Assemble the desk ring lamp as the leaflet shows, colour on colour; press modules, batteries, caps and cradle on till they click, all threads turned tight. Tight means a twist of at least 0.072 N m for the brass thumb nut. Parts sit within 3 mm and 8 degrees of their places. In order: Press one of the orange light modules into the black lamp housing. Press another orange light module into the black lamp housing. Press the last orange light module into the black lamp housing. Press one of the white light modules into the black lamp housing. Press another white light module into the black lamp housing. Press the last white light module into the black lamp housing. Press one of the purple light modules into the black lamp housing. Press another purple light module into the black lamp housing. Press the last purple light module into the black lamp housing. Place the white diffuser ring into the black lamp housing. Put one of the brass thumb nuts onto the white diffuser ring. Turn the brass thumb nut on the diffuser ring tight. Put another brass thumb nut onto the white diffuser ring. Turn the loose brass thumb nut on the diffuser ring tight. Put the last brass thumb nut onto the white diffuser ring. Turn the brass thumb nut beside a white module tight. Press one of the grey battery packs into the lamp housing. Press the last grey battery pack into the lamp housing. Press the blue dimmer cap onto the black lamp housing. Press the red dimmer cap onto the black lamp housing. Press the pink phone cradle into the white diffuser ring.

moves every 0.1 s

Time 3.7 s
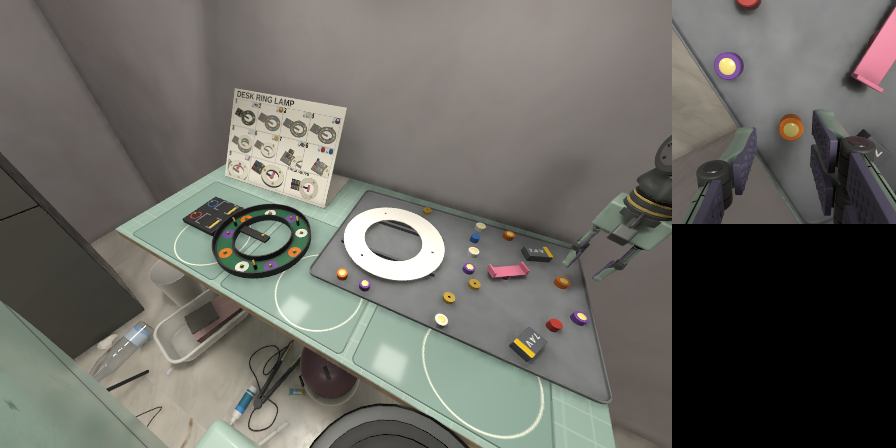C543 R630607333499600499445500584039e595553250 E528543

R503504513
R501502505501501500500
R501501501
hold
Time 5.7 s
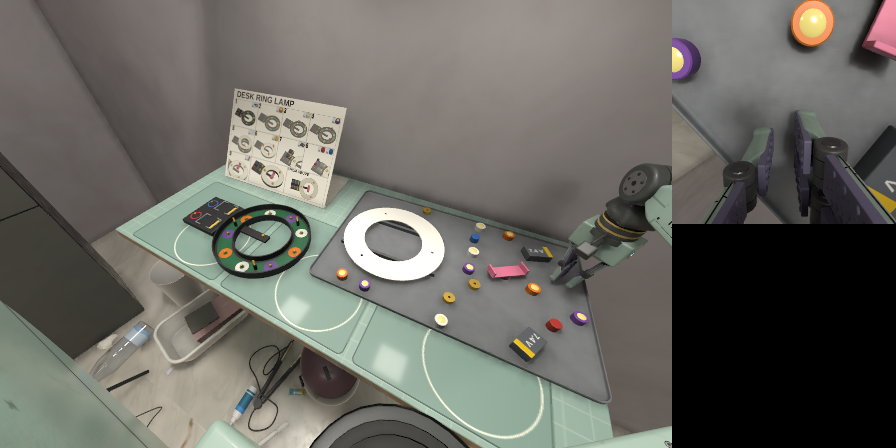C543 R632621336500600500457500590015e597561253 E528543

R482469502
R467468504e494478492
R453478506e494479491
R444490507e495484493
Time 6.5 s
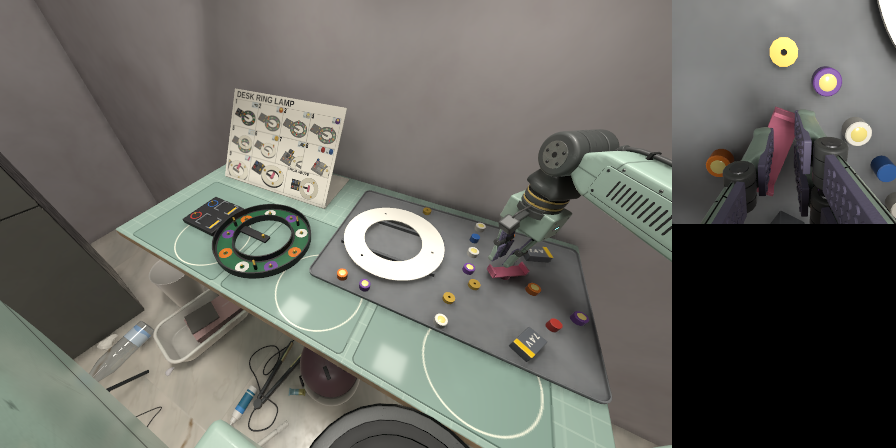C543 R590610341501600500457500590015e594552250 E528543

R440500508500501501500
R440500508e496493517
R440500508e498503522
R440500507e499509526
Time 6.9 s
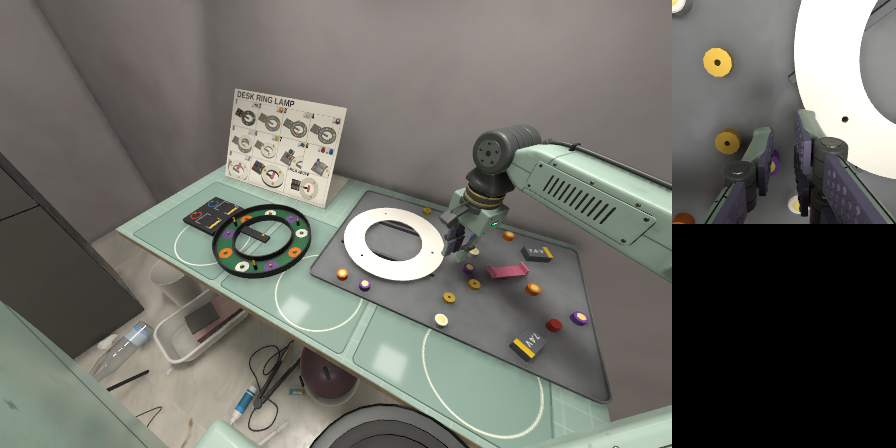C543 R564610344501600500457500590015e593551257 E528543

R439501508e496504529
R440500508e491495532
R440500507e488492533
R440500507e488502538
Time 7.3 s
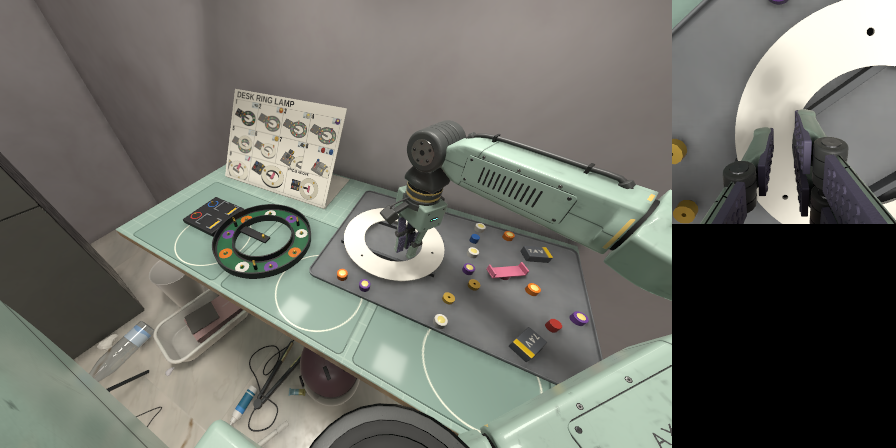C543 R538611347501600500457500590015e590550271 E528543

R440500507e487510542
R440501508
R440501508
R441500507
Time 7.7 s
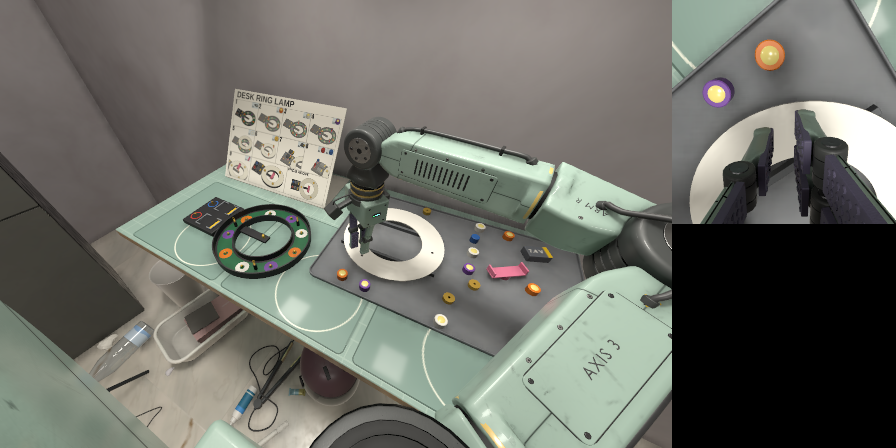C543 R512611351501600500457500590015e582552289 E528543

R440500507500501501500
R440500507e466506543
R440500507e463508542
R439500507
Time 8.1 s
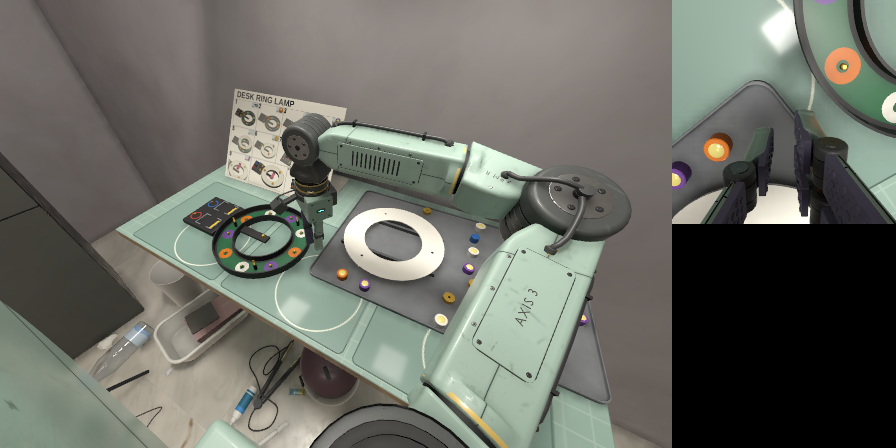C543 R486611353500600500458501591015e567553308 E528543

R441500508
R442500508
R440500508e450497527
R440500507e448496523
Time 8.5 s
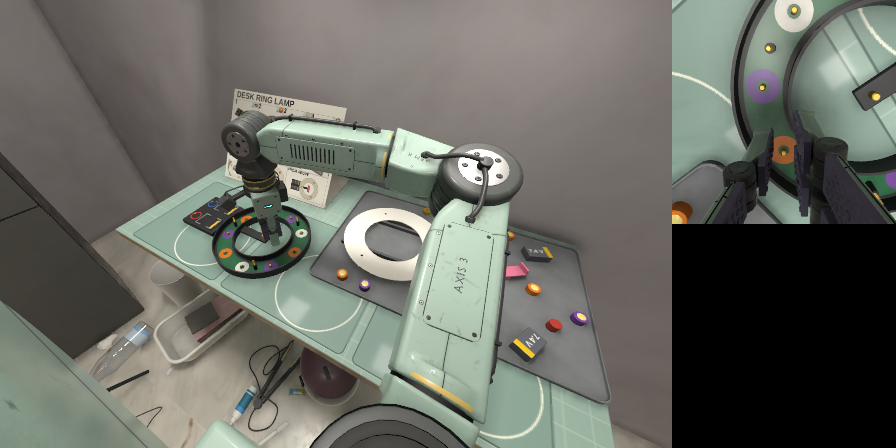C543 R460611357501600499458501591015e546552322 E528543

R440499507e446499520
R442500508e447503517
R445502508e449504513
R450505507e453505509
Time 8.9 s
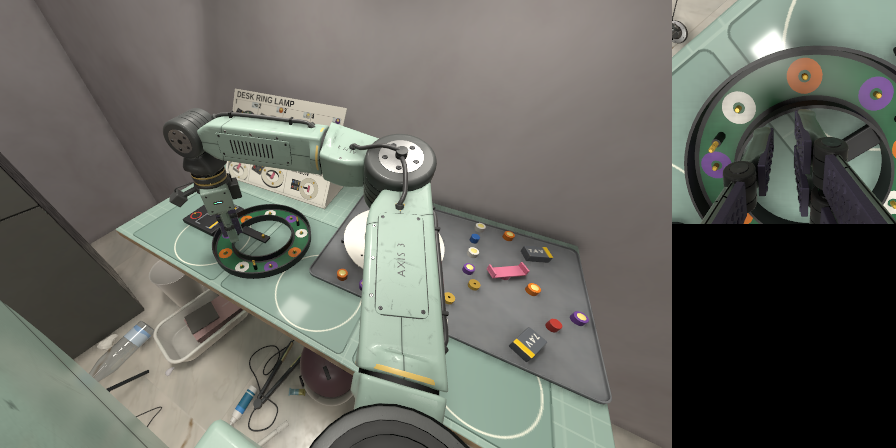C543 R435611360501600499458501591015e522553329 E528543

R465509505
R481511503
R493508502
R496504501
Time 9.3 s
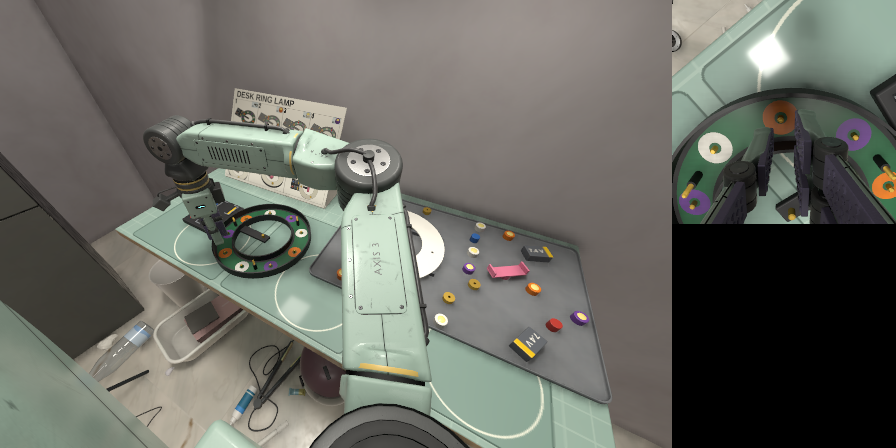C543 R427615361500600500458500591015e512556331 E528543

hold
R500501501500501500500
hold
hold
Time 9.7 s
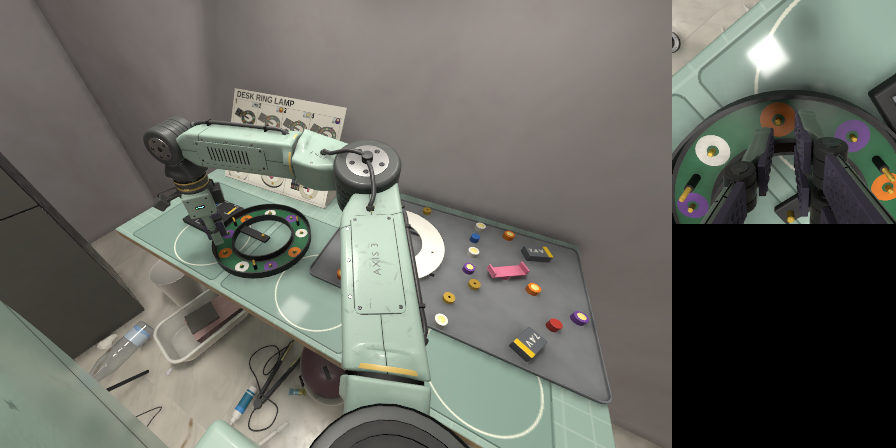C543 R427615361500600500459500591015e512556331 E528543

R508493498500498500500
R519486497500497500524
R534487495500495500500e534491494
R548493493500492500500e547493491
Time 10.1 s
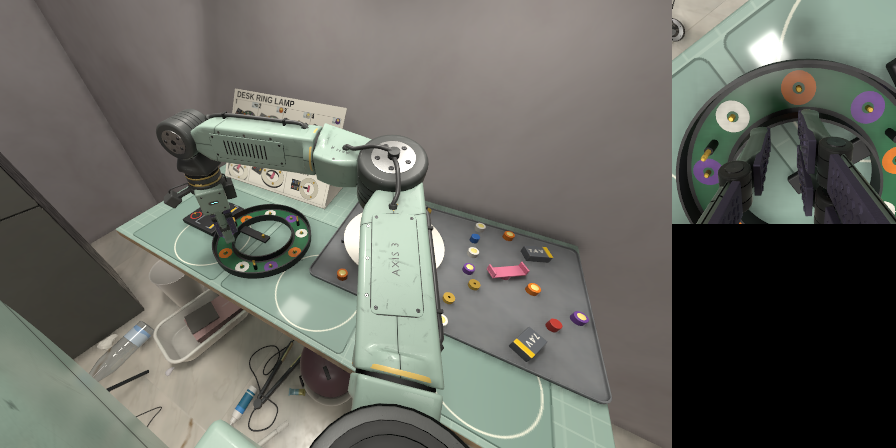C543 R437611359500600500454500589023e520554330 E528543

R555498492500490500500e555497487
R558500491499490500500e555500484
R559500490499490500500e553502481
R560500490499490499500e553503477
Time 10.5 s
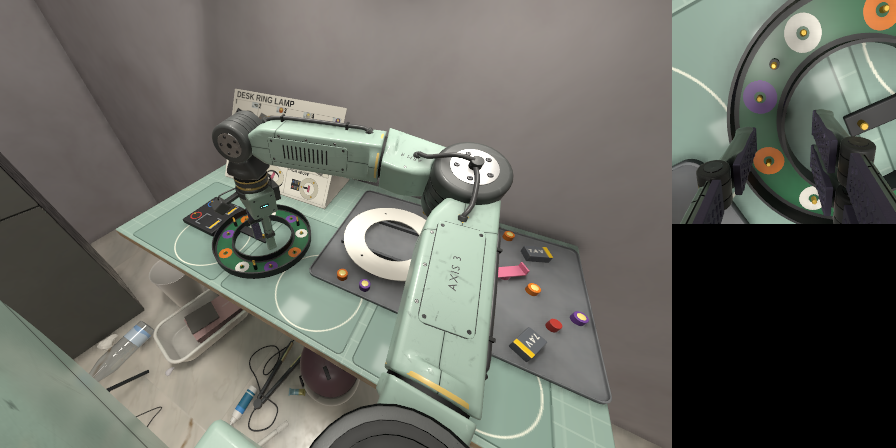C543 R463610355499600501441499580039e544553323 E528543

R560501491499490499500e550505474
R559501491499490500500e548507471
R561501490499489499500e547507467
R561500490499489499500e545508464
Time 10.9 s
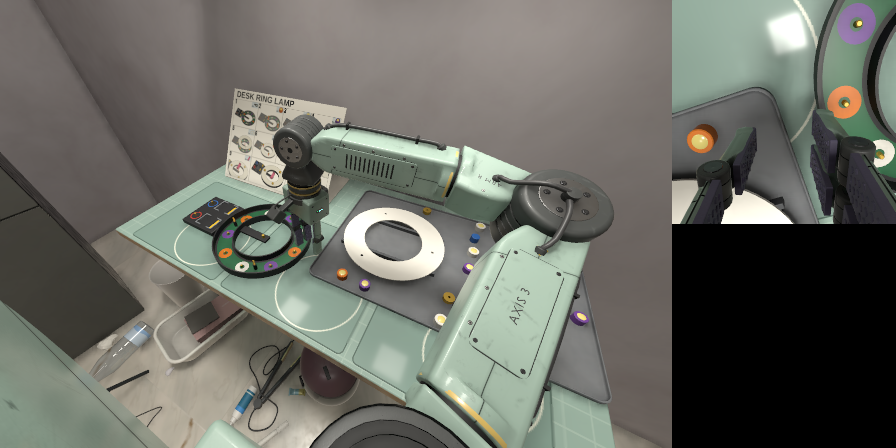C543 R488611351500600501429499570039e566555310 E528543

R559500491499490499500e540509463
R560500491500490499500e538510460
R559500491500490500500e533512460
R560500491499490500500e531513458
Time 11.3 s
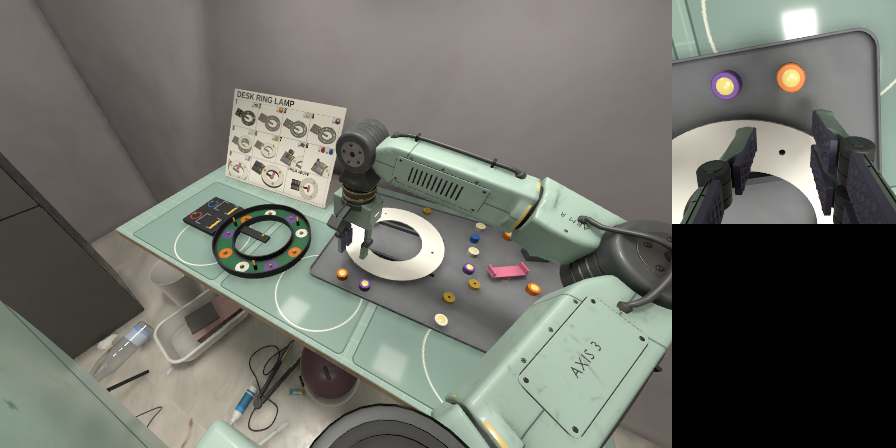C543 R514610347499600501419499559039e583560293 E528543

R559501491499490499500e526512459
R560501491500490499500e522510458
R559500490500490499500e518510460
R560500490500490499500e515501457
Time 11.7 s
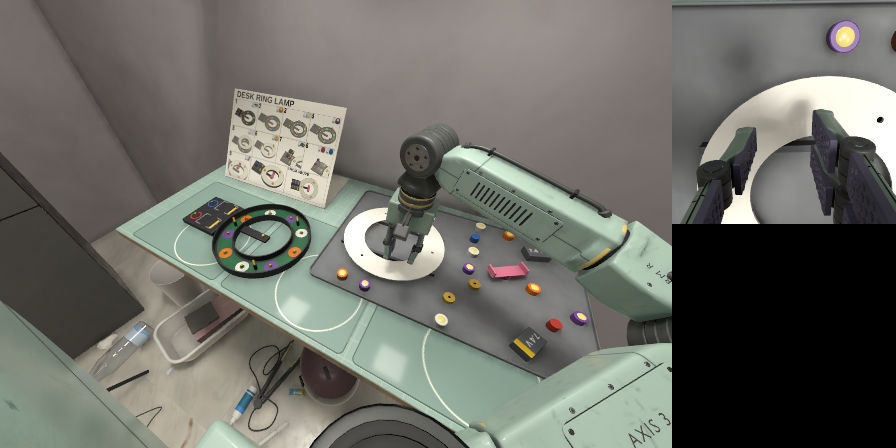C543 R540611343499600501411499546039e593566274 E528543

R559500491499490499500e511493458
R560500491499490499500e508497463
R560501491500490500500e507506467
R560501491500490500500e506509470
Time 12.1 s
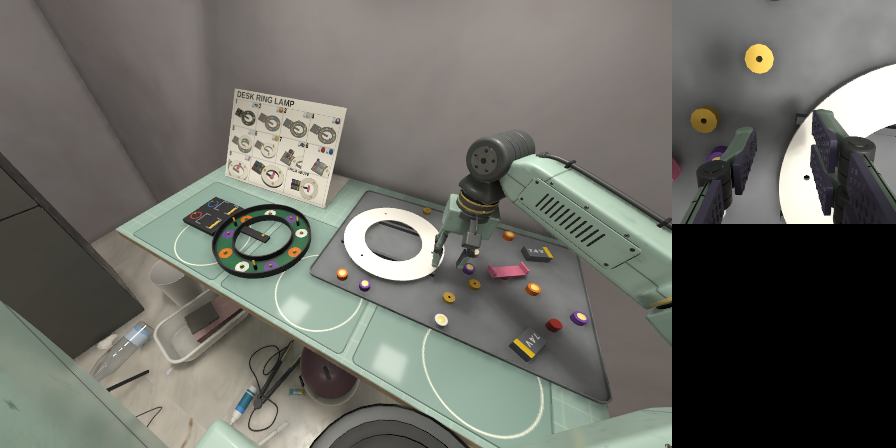C543 R566611339499600500405499532039e597566257 E528543

R560500491500490499500e503500473
R558500491500490499500e500490476
R558500491500490499500e499491481
R559500491500490499500e500499486
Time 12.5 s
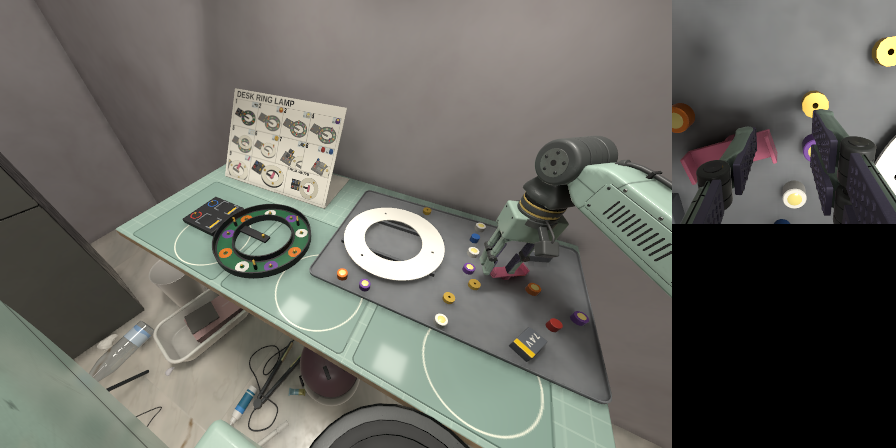C543 R592611335499600500401499517039e598564247 E528543

R556500491500491499500e501504490
R549500492500492499500e501504494
R538500494500493499500e500501496
R525501497500495499500e500501499
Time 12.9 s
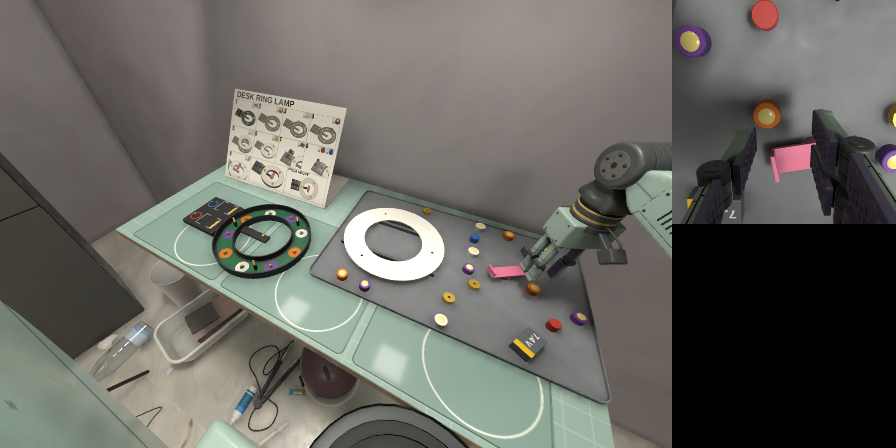C543 R611611332499600500400499506039e598566244 E528543

R513500499
R505500500
hold
hold
hold
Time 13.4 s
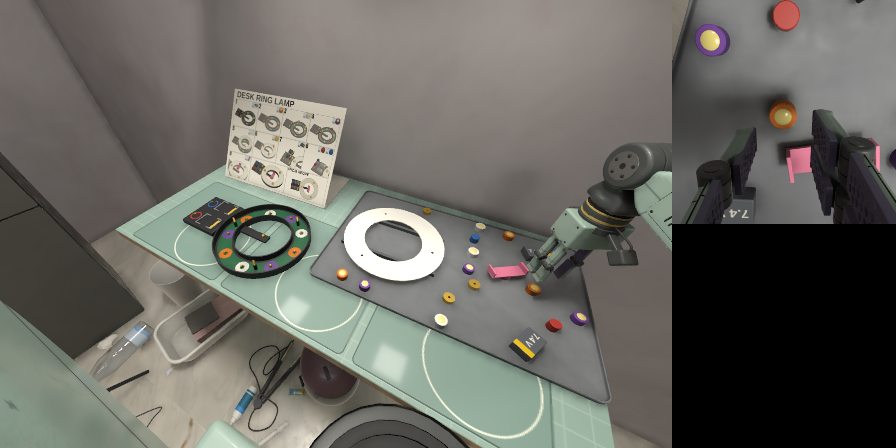C543 R613611331500600500400500505039e598566244 E528543

R500508500500502500500
R500517500500505500500
R501524500500507500500
R501526500500507500500
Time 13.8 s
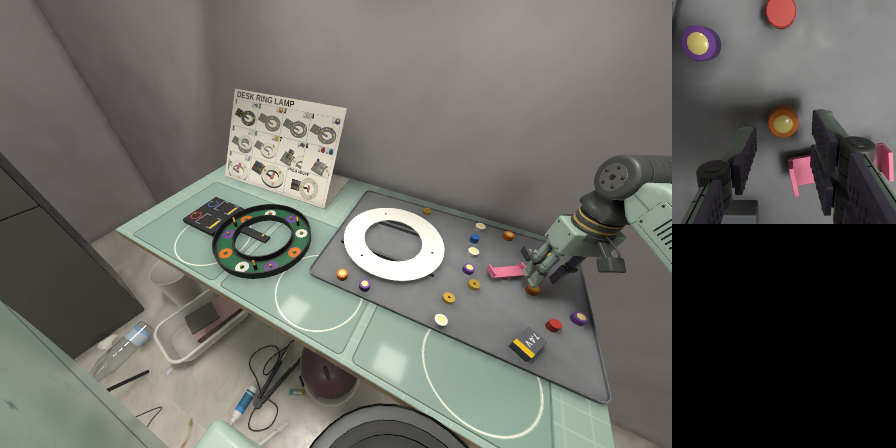C543 R613617332500600500401500511039e599570243 E528543

R500523499
R500517500500501500476e500505496
R500509500e500501499
hold
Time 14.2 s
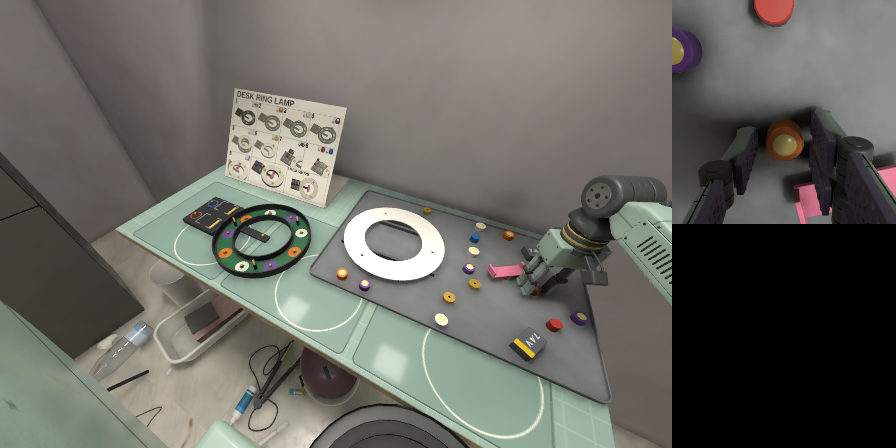C543 R614625331500600500401500515034e599573243 E528543

hold
hold
hold
hold
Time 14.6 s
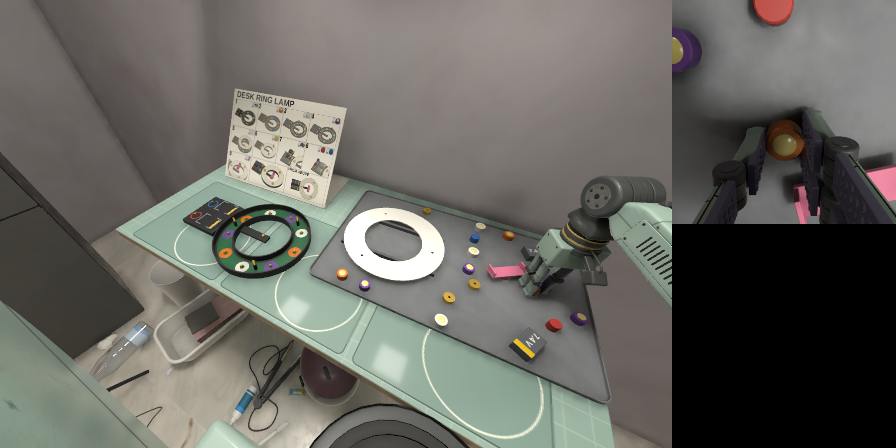C543 R613625331500600500401500515024e599573243 E528543

hold
R499498500
R498488500500501500500
R495476501
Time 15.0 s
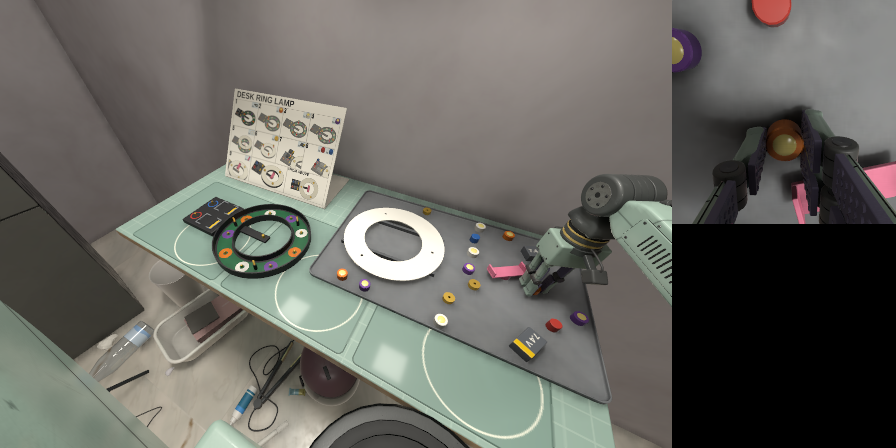C543 R613623331500600500401500515024e599572243 E528543

R481468503500503500500
R464468506500505500500e497480504
R450479508500508500500e497482506
R443492509500509500500e498489510
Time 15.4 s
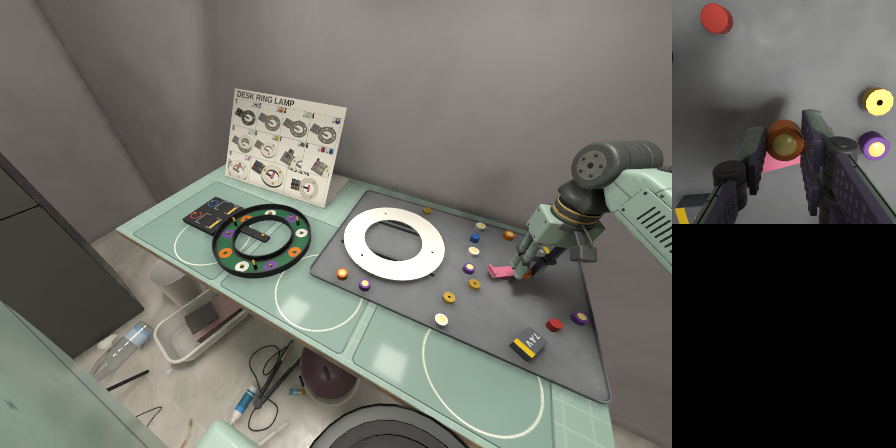C543 R599610334501600500403501523024e598564244 E528543

R438499510500509501500e499495513
R437500510500509501500e498494518
R438500510500510501500e497493522
R438500510500510501500e496492526
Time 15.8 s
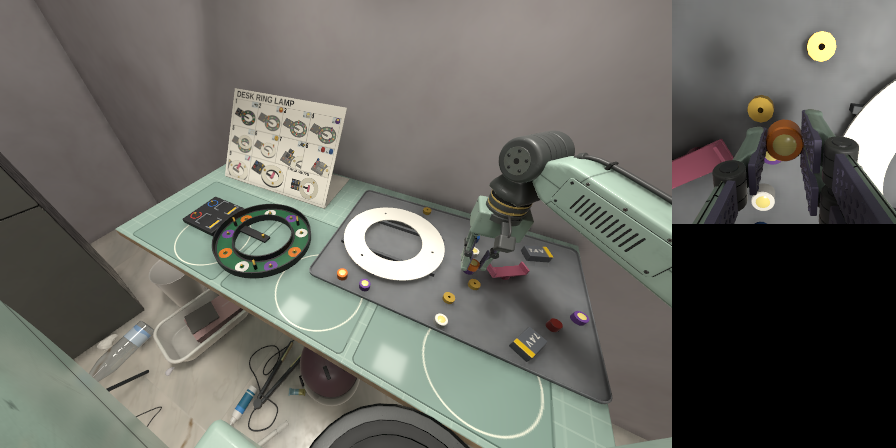C543 R572610338501600500407501536024e597561252 E528543

R438500510500509501500e495491528
R437500510500509501500e492489533
R439501510500509501500e489489536
R439501510500510501500e486489539
